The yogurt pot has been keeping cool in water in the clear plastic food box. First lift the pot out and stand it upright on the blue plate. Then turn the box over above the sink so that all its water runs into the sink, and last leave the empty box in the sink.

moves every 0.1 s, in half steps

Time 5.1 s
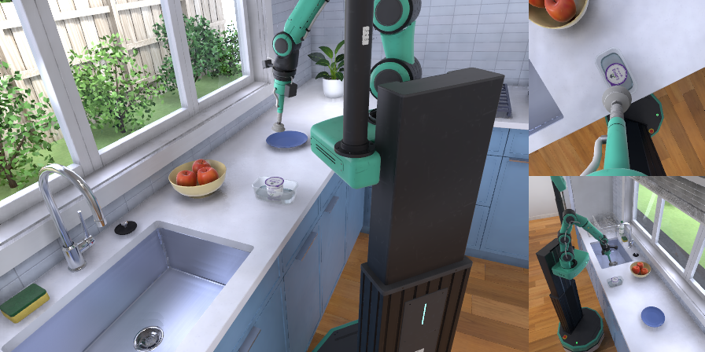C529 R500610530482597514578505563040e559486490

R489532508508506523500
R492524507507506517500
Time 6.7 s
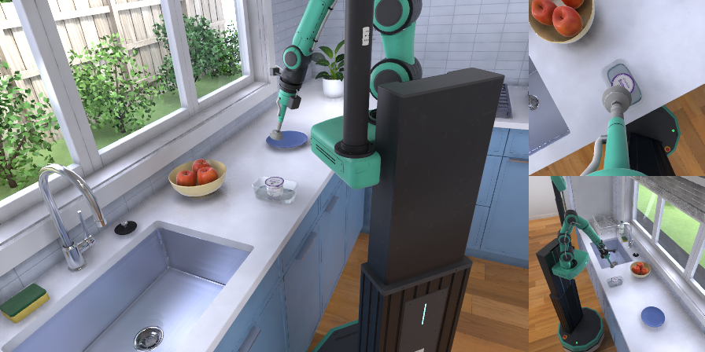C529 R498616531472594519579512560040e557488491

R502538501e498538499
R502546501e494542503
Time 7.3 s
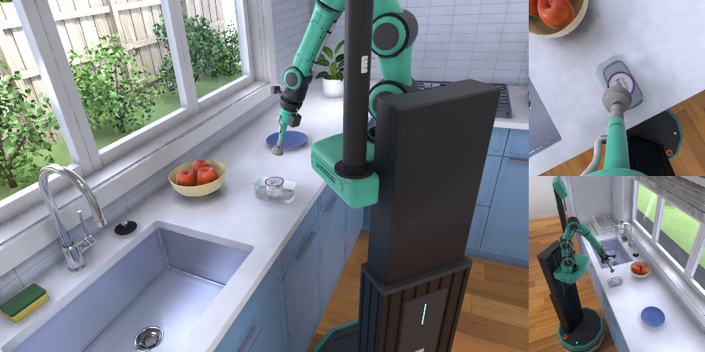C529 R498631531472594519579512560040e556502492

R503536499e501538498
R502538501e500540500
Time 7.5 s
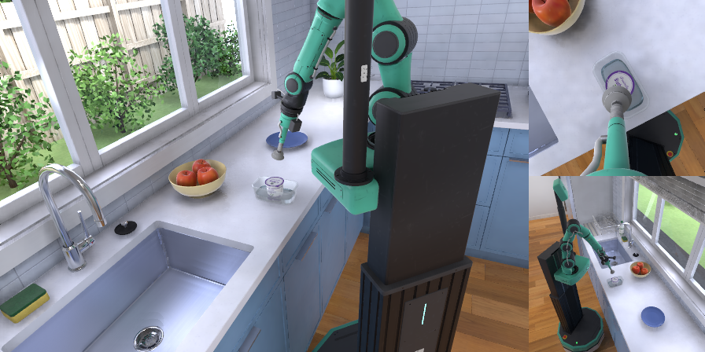C529 R498635531472594519579512560040e556506492

R502540501e497540501
R502538501e500538500
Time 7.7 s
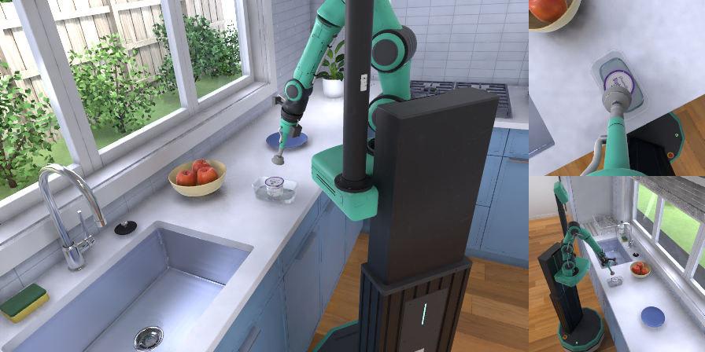C529 R498638531472594519579512560040e556510492

R502538501e500540500
R504538502e500540500
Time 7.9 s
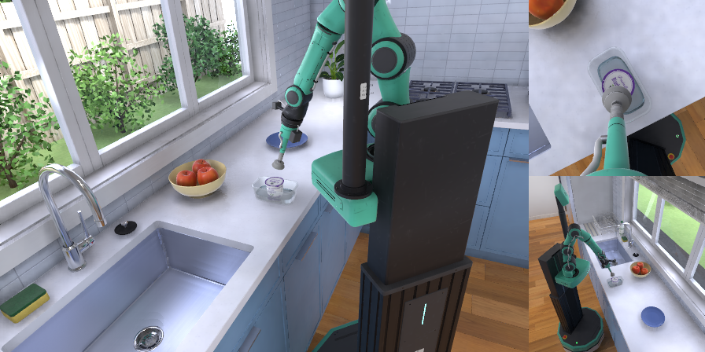C529 R498644531472594519579512560040e556515492

R504536502e501538498
R502528501e507536495
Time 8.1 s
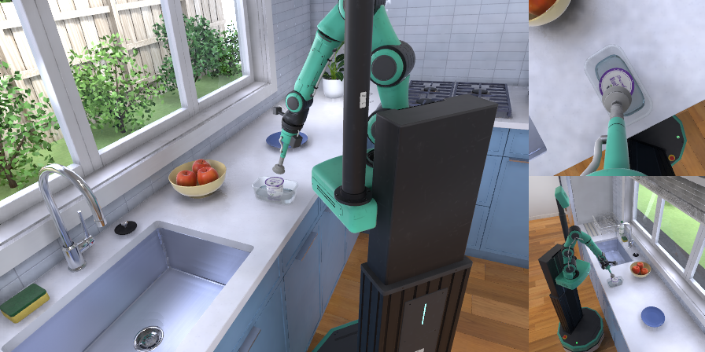C529 R498648531472594519579512560040e556519492

R503514499e508524493
hold
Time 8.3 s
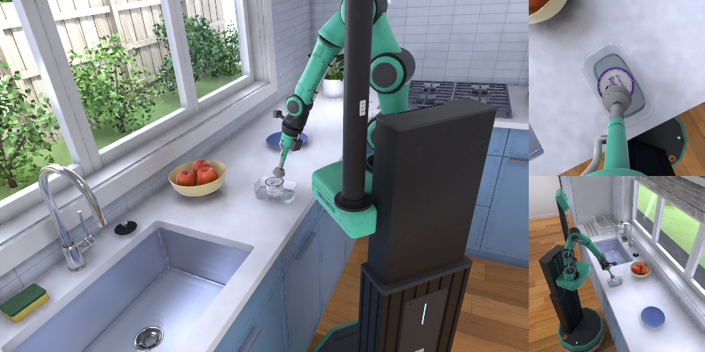C529 R498650531472594519579512560040e558522491

R502500501
hold
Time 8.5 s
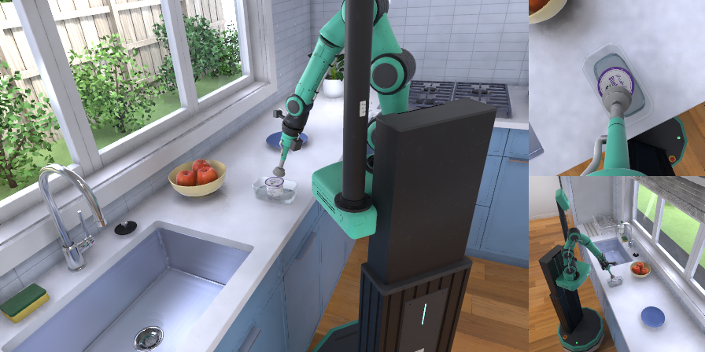C529 R498650531471594519579512560040e558522491

hold
hold
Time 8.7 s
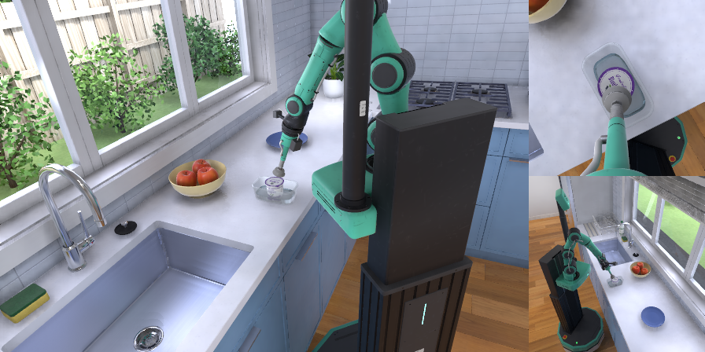C529 R498650531472594519579512560040e558522491

R498508504497500496500
R493516508496500491500
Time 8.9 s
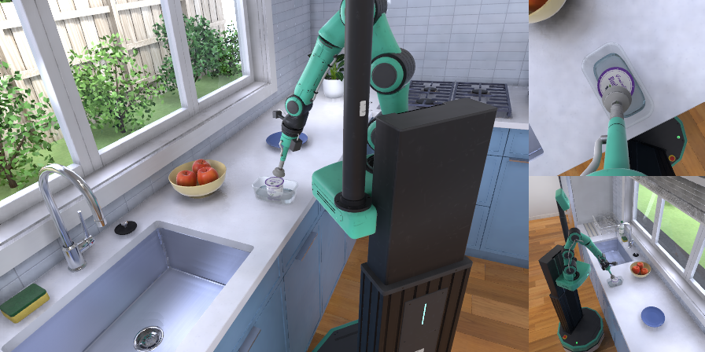C529 R498651531473594518579512560040e556522492

R487526511493500487500
R484534512492500486500
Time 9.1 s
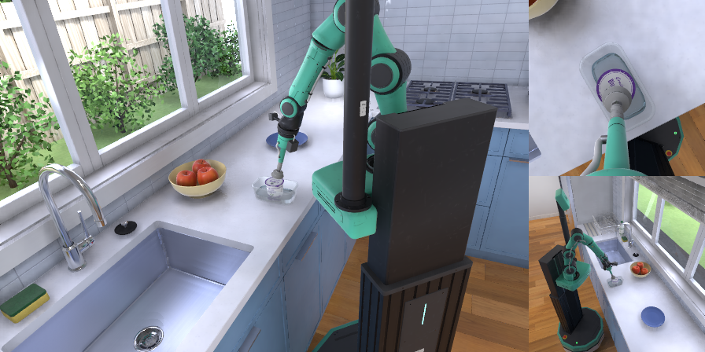C529 R496654532477596516580509560040e552524495

R487532511
R491526509497500496500
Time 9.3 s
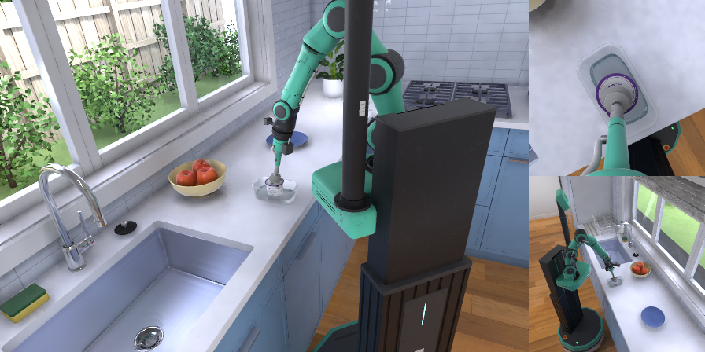C529 R494657534481597513580508559040e547527498

R493520508
R494518506
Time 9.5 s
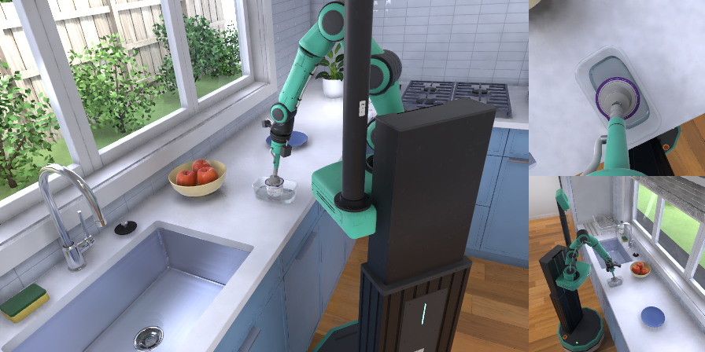C529 R493660534482598513580507559040e545528500

R497514505
R498510504
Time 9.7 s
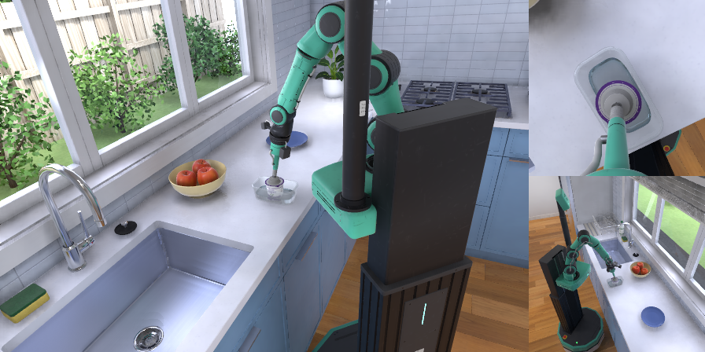C529 R493661535482598513580507559040e543529500

hold
hold
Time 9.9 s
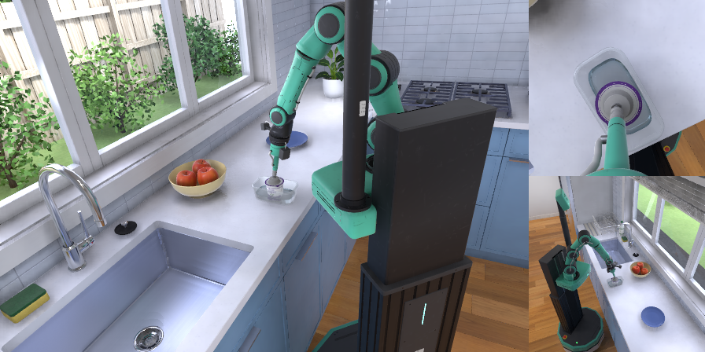C529 R493662535482598513580507559040e543530501

R502500501500500500460
R502502501
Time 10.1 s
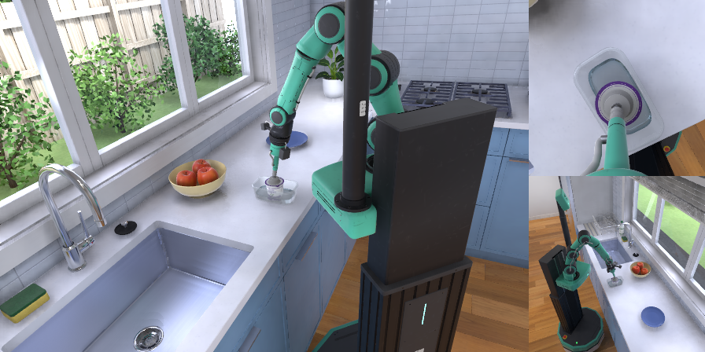C529 R493662535482598513580507559040e543530501

hold
R502502501
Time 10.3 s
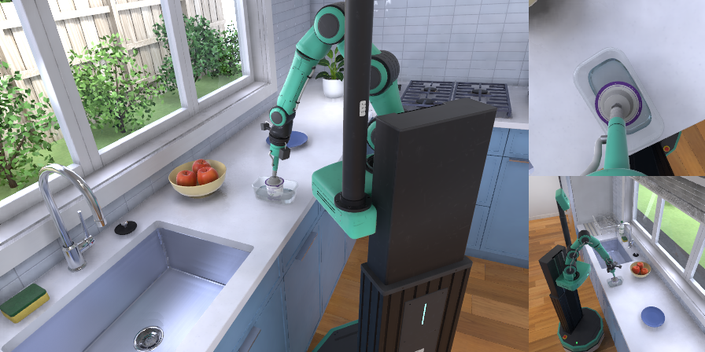C529 R493662535482598513580507559000e543530501

hold
hold
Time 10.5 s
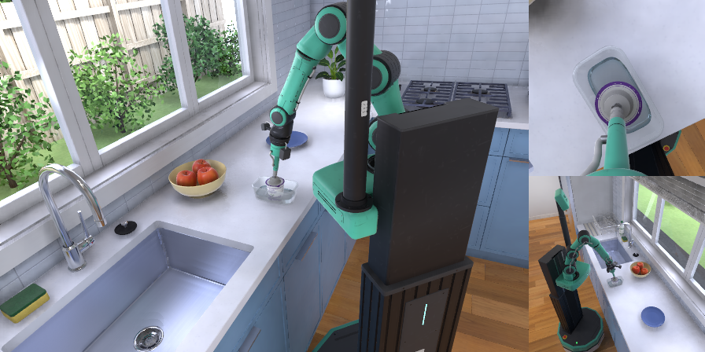C529 R493662535482598513580507559000e542530501

R497502505501500503500
hold
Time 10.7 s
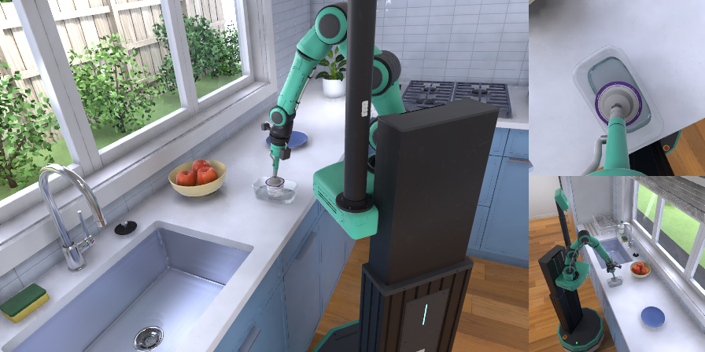C529 R493662535482598513580507559000e542530501

hold
R499492502
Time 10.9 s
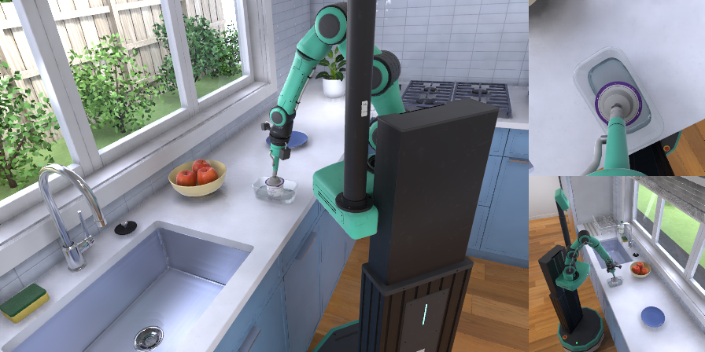C529 R493662535482598513580507559000e542530501

R499480502
R499458502
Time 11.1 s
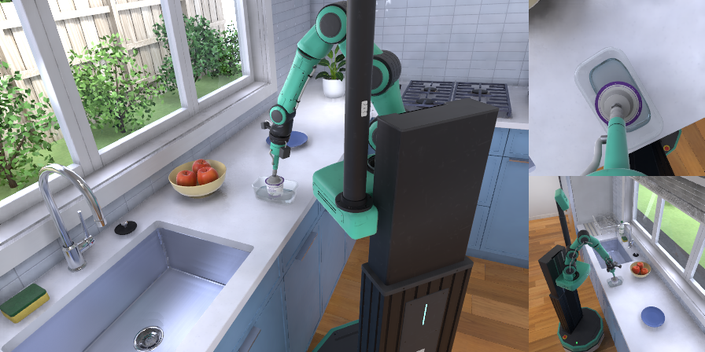C529 R493660535482598513580507559000e543529500

R501442503
R503428511
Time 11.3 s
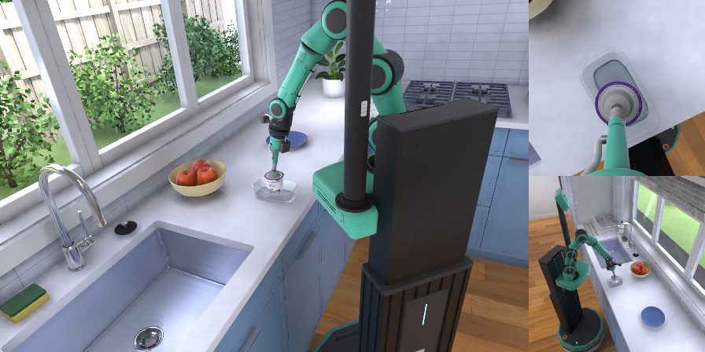C529 R493654535482598513580507559000e547526498

R505424521503504504500
R504434539504508505500
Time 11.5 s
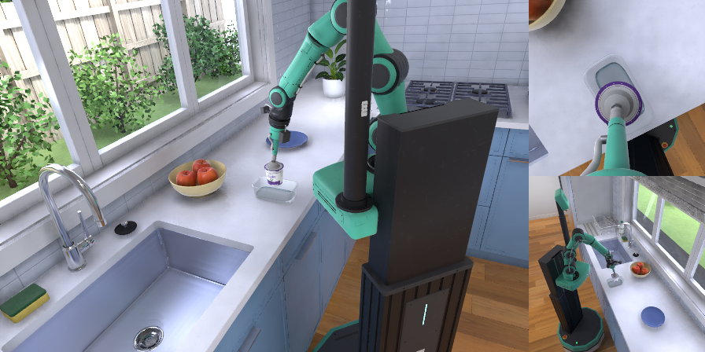C529 R493645537481597513581508558000e553524495

R508450557506512506500
R511470576507516508500
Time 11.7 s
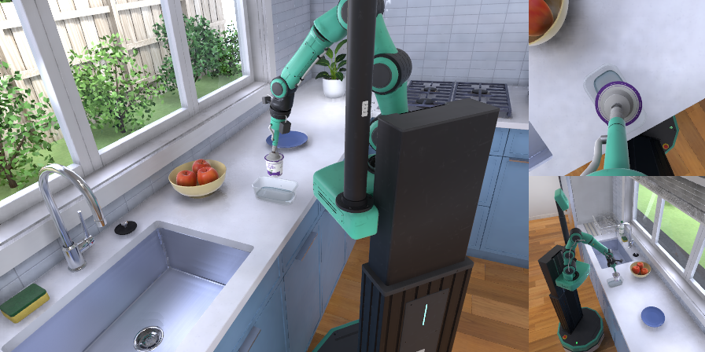C529 R494640542480597516583508555000e555523495

R514486592510518510500
R515496602512520511500
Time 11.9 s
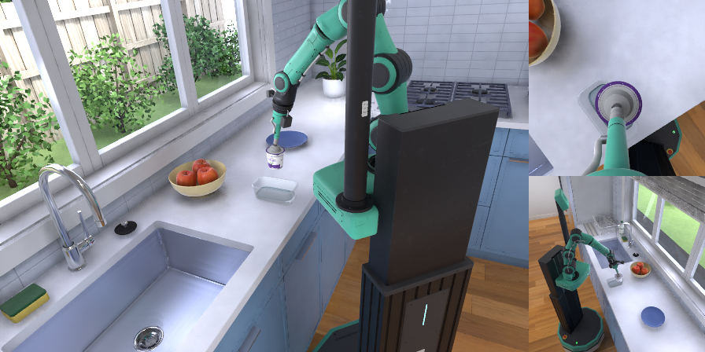C529 R496638549478596518586510551000e556523497

R516500604512520511500
R516500604513520509500
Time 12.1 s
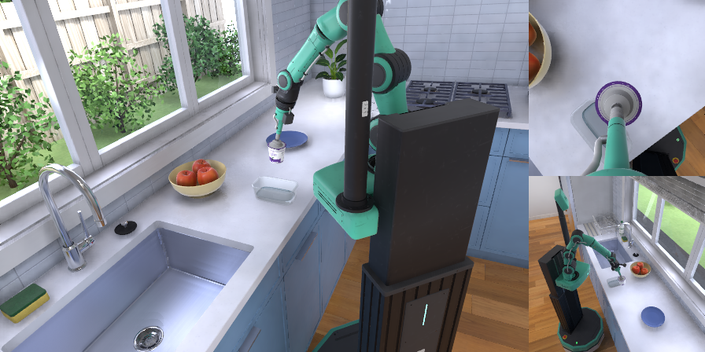C529 R498638561476594523589511545000e555524501

R516500604513522509500
R515500606512522511500
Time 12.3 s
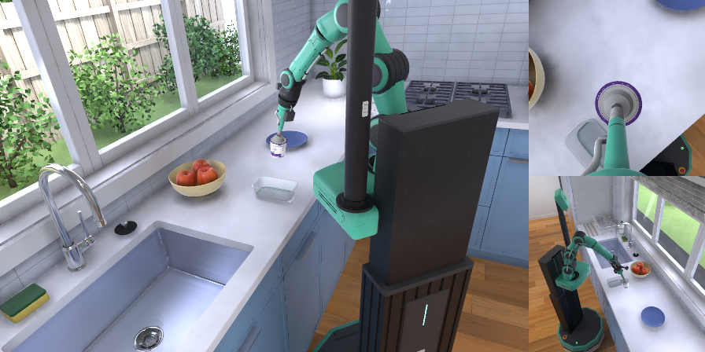C529 R500638575475592530592513536000e555526505

R515502606510520510500
R517506607510518508500
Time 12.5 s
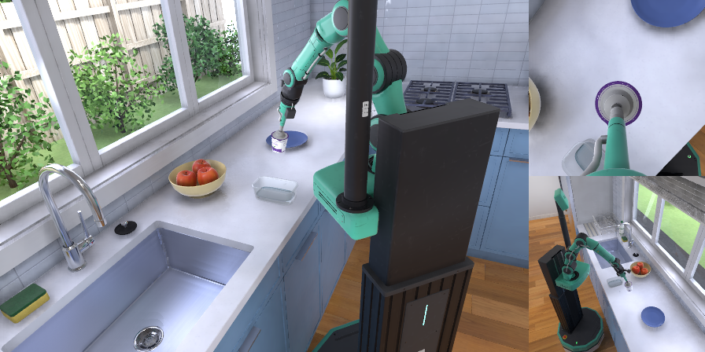C529 R502638586474590535594515530000e554528511

R516508609509516505500
R515510606507514504500
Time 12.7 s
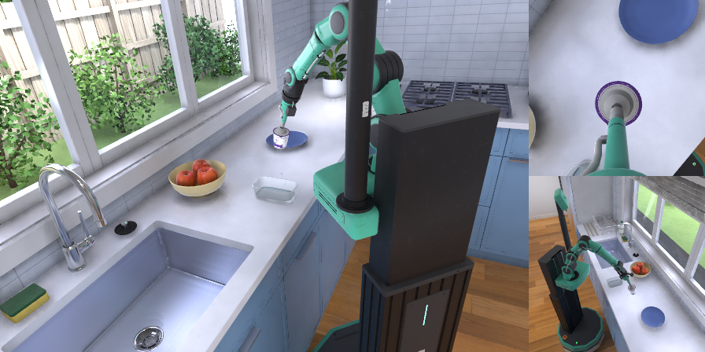C529 R504639598475589538596516524000e553532517

R516510604505514503500
R516512604504514502500
